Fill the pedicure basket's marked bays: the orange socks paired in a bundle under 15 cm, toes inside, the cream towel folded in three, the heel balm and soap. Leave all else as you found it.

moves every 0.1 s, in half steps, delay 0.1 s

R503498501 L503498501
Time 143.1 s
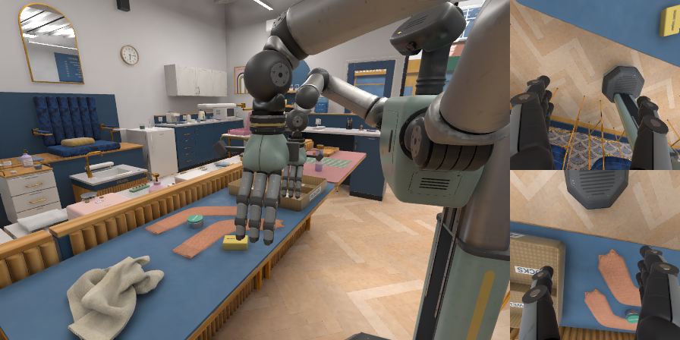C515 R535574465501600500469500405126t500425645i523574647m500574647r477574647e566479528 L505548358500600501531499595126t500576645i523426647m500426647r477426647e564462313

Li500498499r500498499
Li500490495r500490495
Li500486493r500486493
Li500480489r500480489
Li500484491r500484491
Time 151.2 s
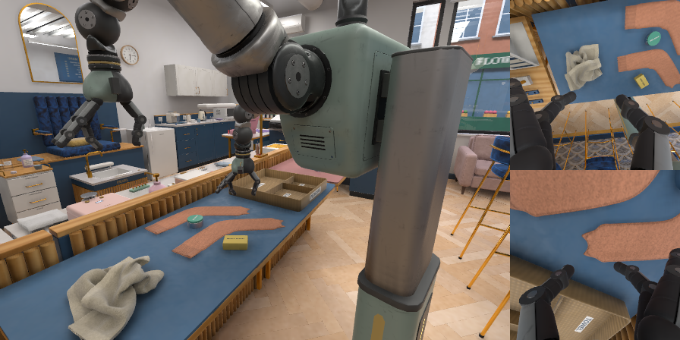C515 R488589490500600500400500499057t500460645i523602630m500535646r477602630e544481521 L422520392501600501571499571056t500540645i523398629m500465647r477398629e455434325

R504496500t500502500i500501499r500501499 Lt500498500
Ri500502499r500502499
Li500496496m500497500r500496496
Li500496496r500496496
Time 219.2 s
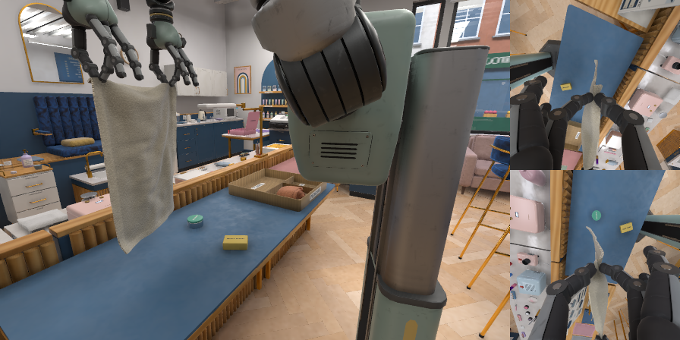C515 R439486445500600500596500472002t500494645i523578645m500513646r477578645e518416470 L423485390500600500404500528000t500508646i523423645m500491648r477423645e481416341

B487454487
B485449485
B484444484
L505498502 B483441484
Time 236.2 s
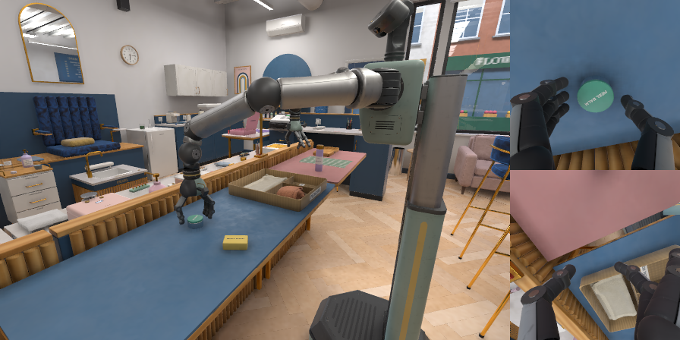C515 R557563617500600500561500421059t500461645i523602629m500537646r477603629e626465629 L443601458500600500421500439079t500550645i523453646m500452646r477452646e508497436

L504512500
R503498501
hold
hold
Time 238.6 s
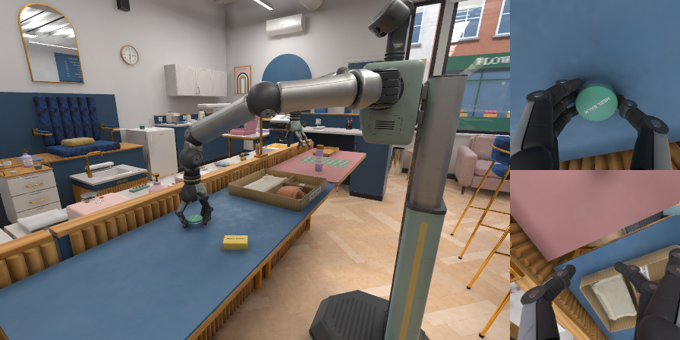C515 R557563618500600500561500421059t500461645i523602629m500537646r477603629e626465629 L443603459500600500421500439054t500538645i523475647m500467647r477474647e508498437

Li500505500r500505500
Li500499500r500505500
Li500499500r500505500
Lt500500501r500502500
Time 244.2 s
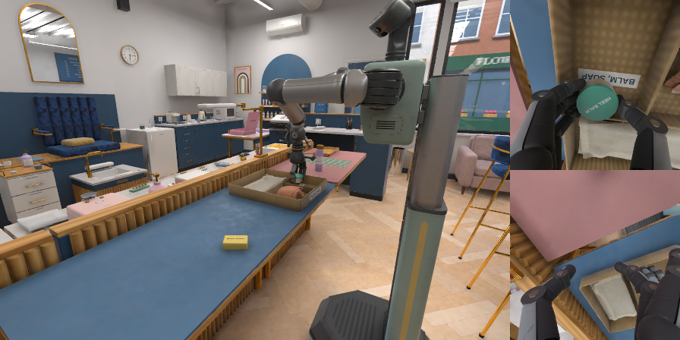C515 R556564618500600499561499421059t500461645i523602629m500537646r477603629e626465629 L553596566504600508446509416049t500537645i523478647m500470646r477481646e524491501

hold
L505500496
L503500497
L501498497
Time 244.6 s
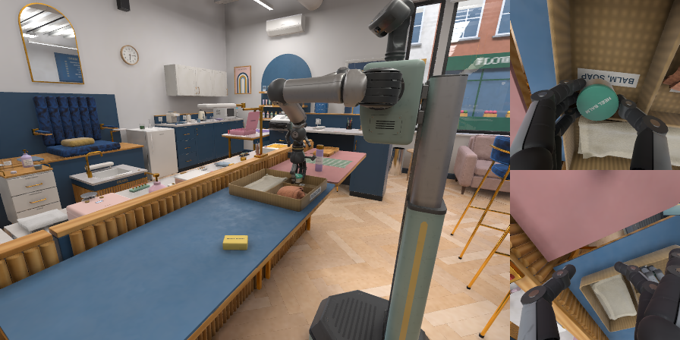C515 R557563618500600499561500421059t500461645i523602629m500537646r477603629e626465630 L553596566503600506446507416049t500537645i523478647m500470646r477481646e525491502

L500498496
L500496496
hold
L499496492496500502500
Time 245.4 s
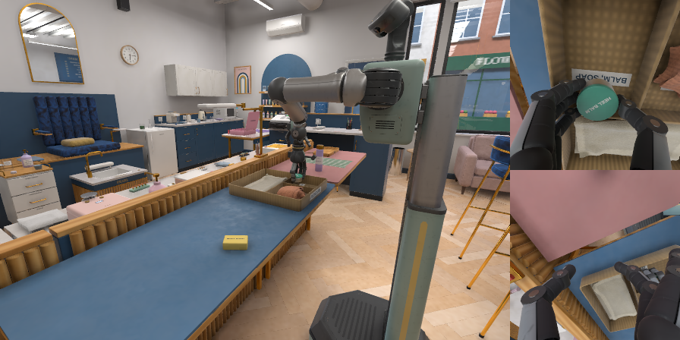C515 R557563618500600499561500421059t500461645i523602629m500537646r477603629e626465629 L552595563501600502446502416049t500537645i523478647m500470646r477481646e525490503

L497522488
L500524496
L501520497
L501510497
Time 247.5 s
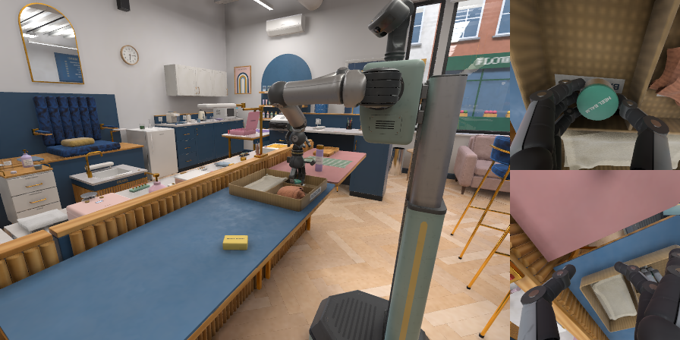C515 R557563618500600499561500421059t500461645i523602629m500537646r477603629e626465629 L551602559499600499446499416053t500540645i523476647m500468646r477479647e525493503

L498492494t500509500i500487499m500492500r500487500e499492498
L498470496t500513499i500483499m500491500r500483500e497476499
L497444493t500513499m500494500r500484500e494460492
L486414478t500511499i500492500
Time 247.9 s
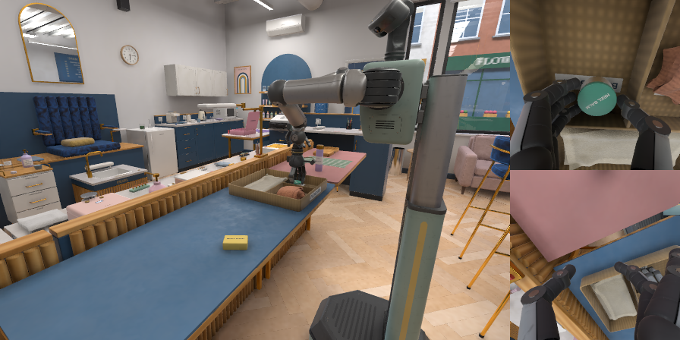C515 R557564618500600499561500421059t500461645i523602629m500537646r477603629e626465629 L551599559499600499446499416065t500545645i523466647m500462646r477469647e525491502

L472398453t500507500
L457408429t500499500
L446428408500498500500t500494501
L440450393500494500500t500493500e457462388
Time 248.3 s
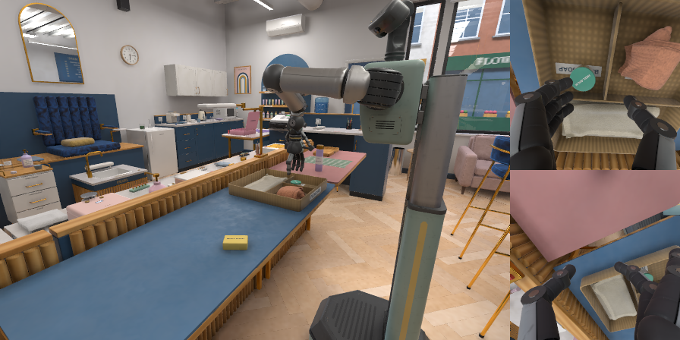C515 R557563618500600499561500421059t500461645i523602629m500537646r477603629e626465629 L544578548499600499446499416076t500553644i523459647m500459646r477459647e515476485

L439468385500488500500t500493500e466470382
L442484381498486501500t500495500
L446494382498484501500t500496500
L445500378498482501500t500497500
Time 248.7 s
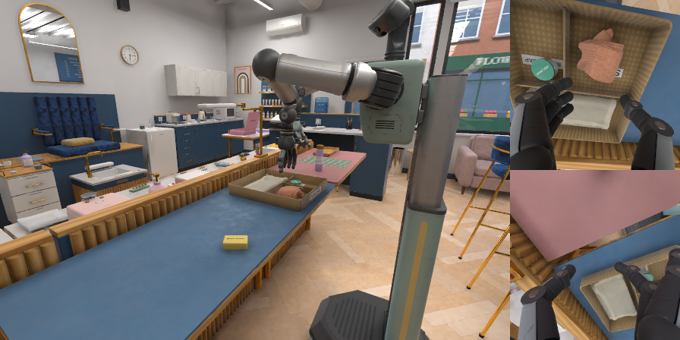C515 R557564618500600499561500421059t500461645i523602629m500537646r477603629e626465630 L532572526499600500452499412070t500547645i523459647m500459646r477459647e510471464

L444502376498480501500e499502368
L445502378498482501500t500498500e510504374
L445502378500482500500e521510370
L447502377500482500500
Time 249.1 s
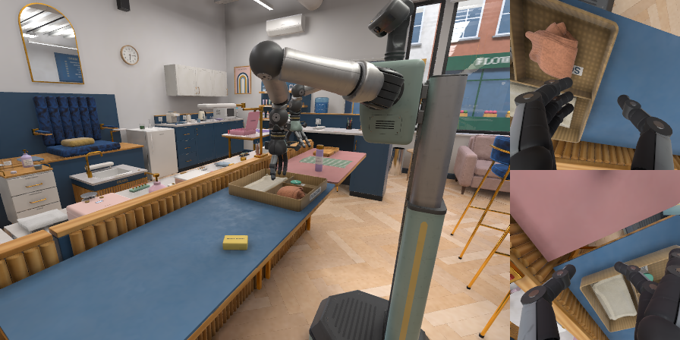C515 R557563618500600499561500421059t500461645i523602629m500537646r477603629e626465630 L520573500499600499465499406067t500544645i523459647m500459646r477459647e509472435

L447500377498480501500
L447500377496480502500
L445500378498482501500
L447502377498482501500e558526404
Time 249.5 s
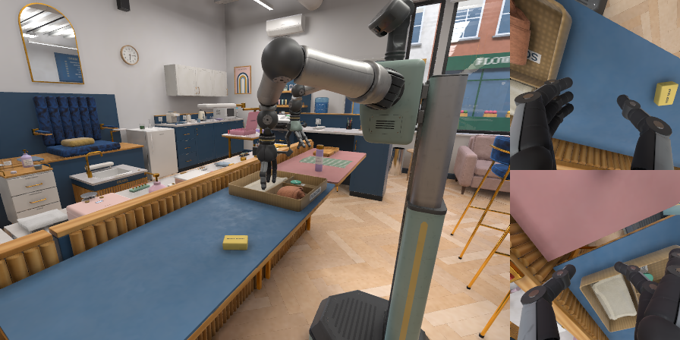C515 R557563618500600499561500421059t500461645i523602629m500537646r477603629e626465630 L507573471499600500480499402066t500544645i523459647m500459646r477459647e521479402

L447502377498482501500e556526422
L448506381498482501500e552528437
L450514384498484501500e546528450
L455526393498490501500
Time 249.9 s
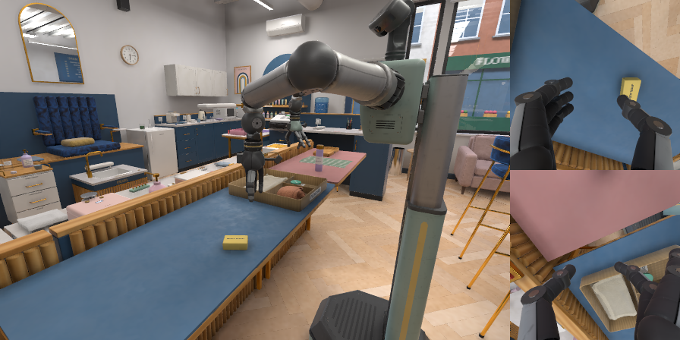C515 R557563618500600499561500421059t500461645i523602629m500537646r477603629e626465630 L496574449500600500492500400066t500544645i523459647m500459646r477459647e531484388

L460534410498494501500
L471536430
L479530450
L489516474
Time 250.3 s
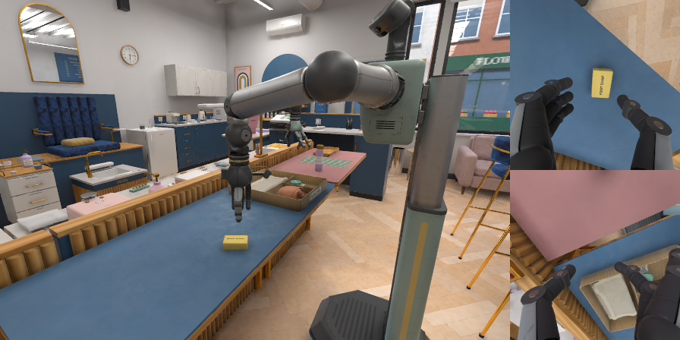C515 R557563618500600500561500421059t500461645i523602629m500537646r477603629e626465629 L487582428500600500498500400066t500544645i523459647m500459646r477459647e538489382

hold
hold
hold
hold
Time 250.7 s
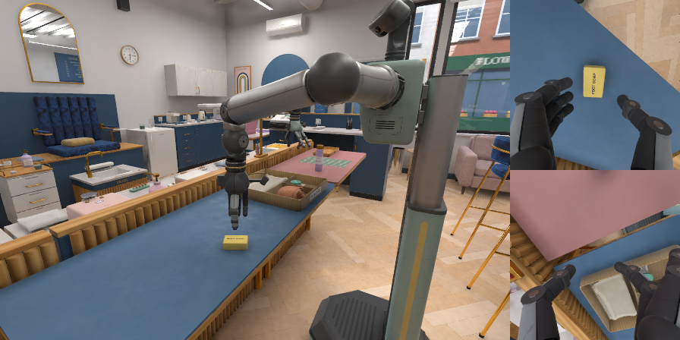C515 R557563618500600500561500421059t500461645i523602629m500537646r477603629e626465629 L485584425500600499498499400066t500544645i523459647m500459646r477459647e539490381

hold
L503498503
L506496504
hold
hold
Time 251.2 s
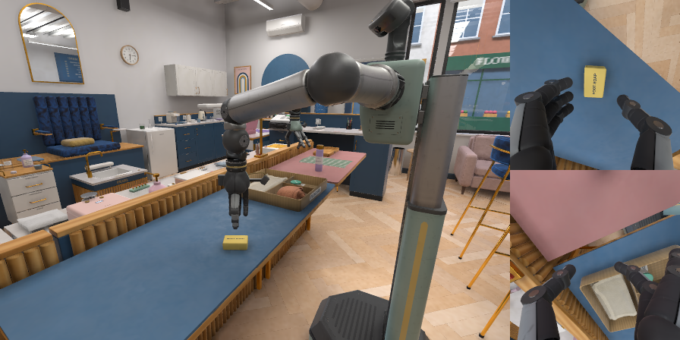C515 R557563618500600500561500421059t500461645i523602629m500537646r477603629e626465629 L486584426499600499498499400066t500544645i523459647m500459646r477459647e539490381

hold
L500514500t500502500i500498500m500498500r500498500
L498534501
L497550499m500498500
L497556499502500499500
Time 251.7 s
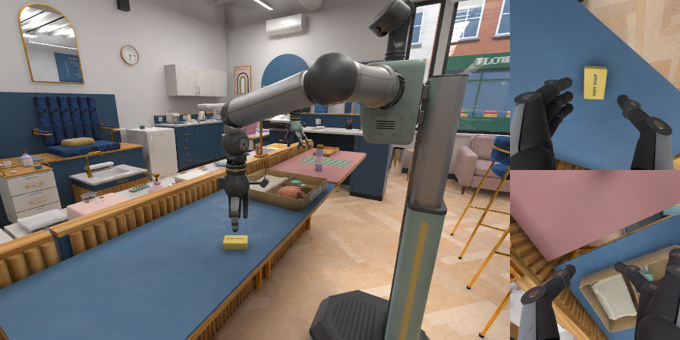C515 R557563618500600500561500421059t500461645i523602629m500537646r477603629e626465629 L485589426500600499498499400069t500545645i523457647m500458646r477457647e537490383

L500556500
Re496502500 L503550501e486516512
L504536500
L504524500
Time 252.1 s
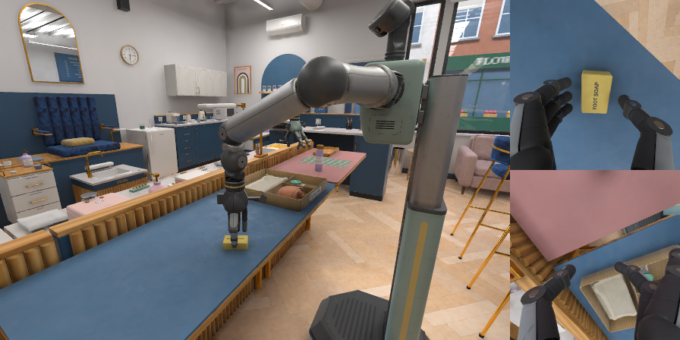C515 R557563618500600500561500421059t500461645i523602629m500537646r477603629e626465630 L484600425500600500498500400070t500545645i523457647m500457646r477457647e534492385

L501510502
hold
hold
hold
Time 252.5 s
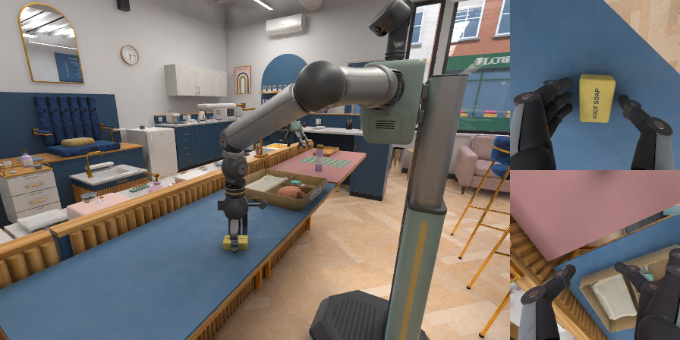C515 R557563618500600500561500421059t500461645i523602629m500537646r477603629e626465630 L484603425500600500498500400070t500545645i523457647m500457646r477457647e533493386

Lt500496500i500504500m500504500r500503500
Lt500495500i500505500m500505500r500505500
Lt500495500i500505500m500505500
Lt500495500i500505500m500505500r500505500
Lt500495500i500505500m500505500r500505500
Lt500495500i500505500m500505500r500505500
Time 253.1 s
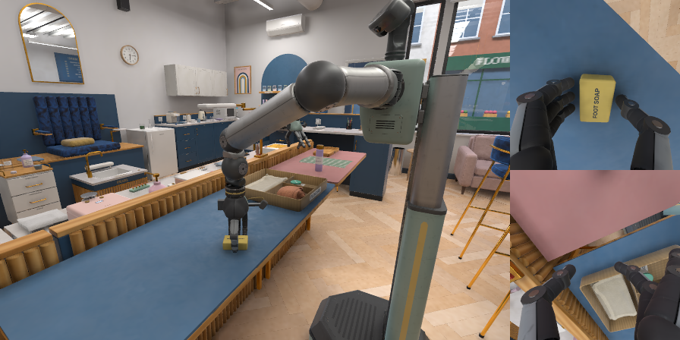C515 R557563618500600500561500421059t500461645i523602629m500537646r477603629e626465630 L484603425500600500498500400061t500541645i523462647m500462646r477462647e533493386

Lt500495500i500505500m500505500r500505500
Lt500495500i500505500m500505500r500505500
Lt500495500i500505500m500505500r500505500
Lt500495500i500505500m500505500r500505500
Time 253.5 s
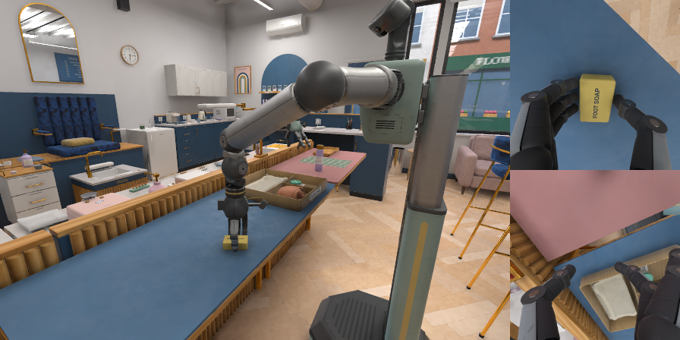C515 R557563618500600500561500421059t500461645i523602629m500537646r477603629e626465630 L484603425500600500498500400049t500535645i523468647m500468646r477468647e533493386

Lt500500501i500505500m500505500r500505500
Lt500501500i500501500m500499500r500505500
Lt500496499i500501499m500501499r500502499
Lt500488497i500503499m500503499r500503499
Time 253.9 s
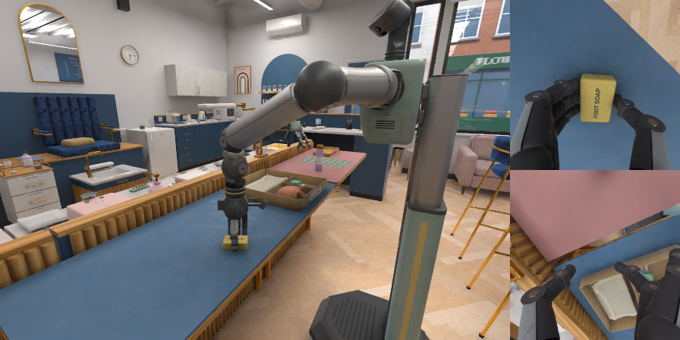C515 R557563618500600500561500421059t500461645i523602629m500537646r477603629e626465630 L484603425500600500498500400046t500535645i523471647m500471647r477472647e533493386

Lt500482496i500507499m500507499r500505499
Li500508499m500508499r500507499
L503490501i500509498r500508498
L503478503m500509498r500509498
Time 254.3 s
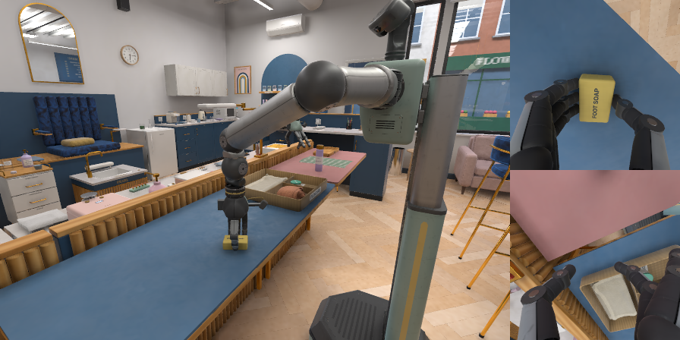C515 R557563618500600500561500421059t500461645i523602629m500537646r477603629e626465630 L484603425500600500498500400043t500532645i523471647m500471646r477471647e534493386

L508458508
L510436513
L513422521
L520424528
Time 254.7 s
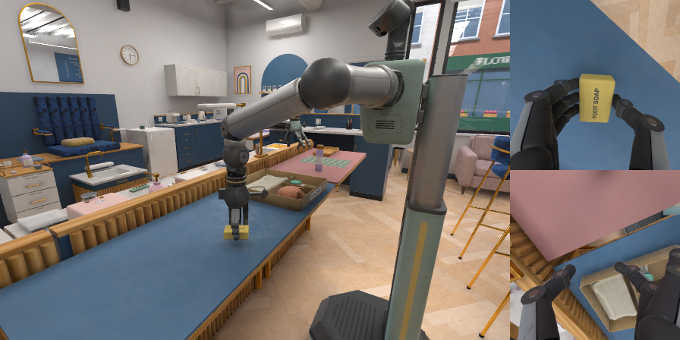C515 R557563618500600500561500421059t500461645i523602629m500537646r477603629e626465630 L486591428500600500498500400043t500532645i523471647m500471646r477471647e537491383

L523432534
L521440535
L516456528500500500500
L510480513
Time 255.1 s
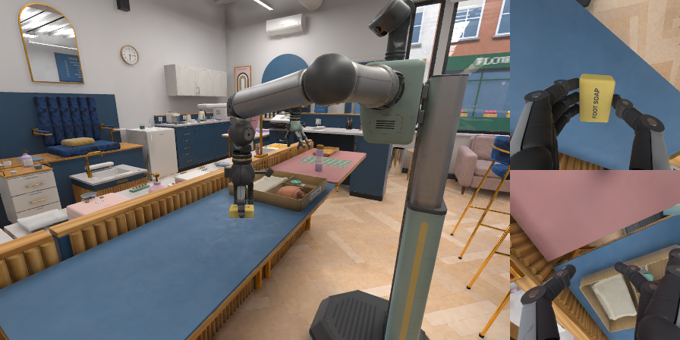C515 R557563618500600500561500421059t500461645i523602629m500537646r477603629e626465630 L490579435500600500498500400043t500532645i523471647m500471646r477471647e537490383

hold
hold
hold
hold
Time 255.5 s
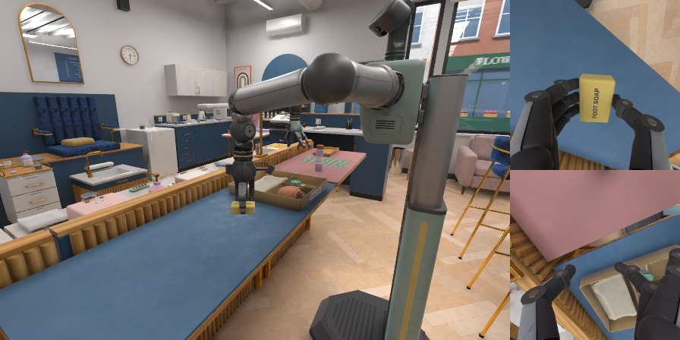C515 R557563618500600500561500421059t500461645i523602629m500537646r477603629e626465630 L490578435500600500498500400043t500532645i523471647m500471646r477471647e537490383

L522496536500504500500
L542494574500510500500
L556494602501516502500e458482544
L566494616501518502500e446476557
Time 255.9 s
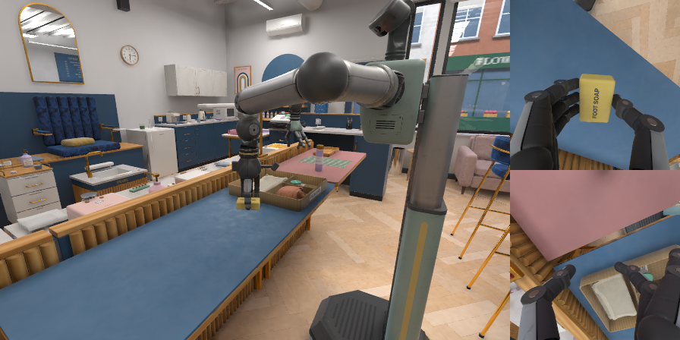C515 R557563618500600500561500421059t500461645i523602629m500537646r477603629e626465630 L498578448500600500491500400043t500532645i523471647m500471646r477471647e532488388

L568492621500518500500e436476575
L569494619502518499500e436472590
L569496619502518499500e435464605
L569494619502518499500e440468621
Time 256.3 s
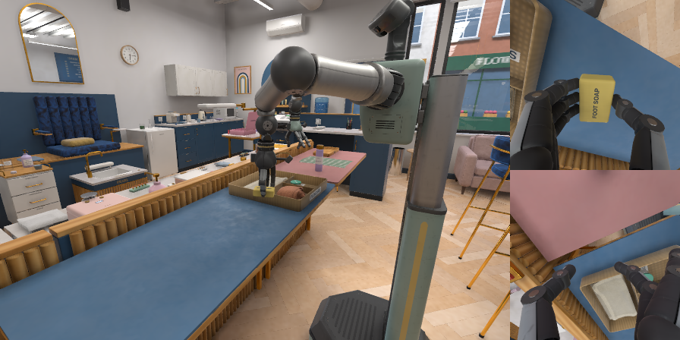C515 R557564618500600500561500421059t500461645i523602629m500537646r477603629e626465630 L510577471499600500479500402043t500532645i523471647m500471646r477471647e522483400

L573494619502520499500e447478626
L577494617502518499500e457482635
L582492613502518499500e469468645
L587492611502520499500e483470650
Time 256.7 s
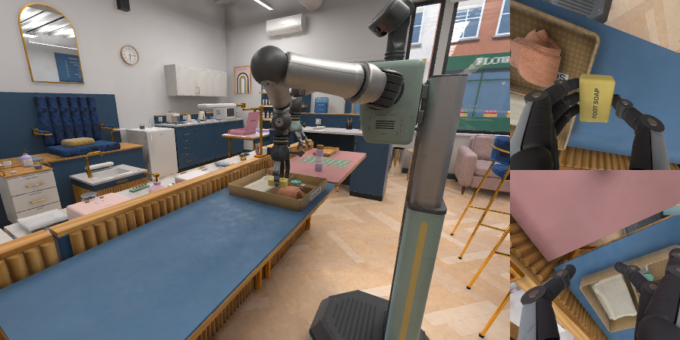C515 R557563618500600500561500421059t500461645i523602629m500537646r477603629e626465630 L528576499499600500464499407043t500532645i523471647m500471646r477471647e509475437

L591494603502518499500e497484644
L594494601502518499500
L596498601502518499500
L594502600502516499500
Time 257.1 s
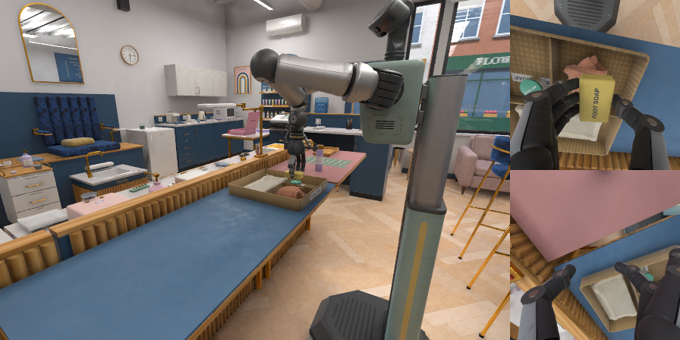C515 R557563618500600499561500421059t500461645i523602629m500537646r477603629e626465630 L548575521499600499452499412043t500532645i523471647m500471646r477471647e510473468

L590514601502512499500e540514633
L585528599502508499500e551524626
L572542589e551536607
L557554574
